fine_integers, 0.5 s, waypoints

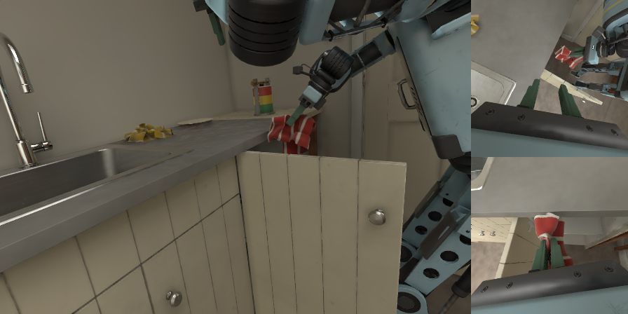R 388 61 944, 65 12 -75, 19 -98 0, 7. L 456 266 1185, 9 -46 -88, -98 -18 -1, 38. Base. Camera 126 822 1064, 52 -81 -26, -85 -51 -12
38835,6088,94435,-28654,-2766,-10829,701,45553,26554,118503,21353,-17905,5405,3839,0,0,0

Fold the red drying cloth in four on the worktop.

38394,4377,99484,-28885,-1821,-10942,505,45533,26553,118564,21353,-17909,5417,3839,-14,3,1
